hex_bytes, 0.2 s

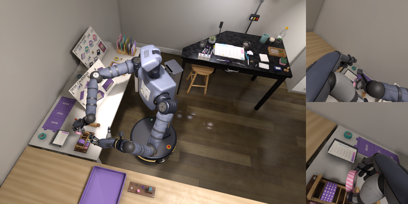R -507 1357 670, -10 98 -17, -94 -4 35, 46, tips 15 16 125, 21 78 126, 4 75 126, -12 71 122, -27 73 109. L -276 1079 531, -48 31 82, 87 4 50, 96, tips 15 12 123, 21 -106 124, 4 -106 125, -13 -107 122, -28 -104 102. Base. Camera 2264, 4 81 58, 100 -4 0

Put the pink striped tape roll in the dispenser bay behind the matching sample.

8EE7D38917FF9567D78D3800800800800800800800800800800800800800800800800800800800800800000800800800800800800800800800800800800800800800800800800
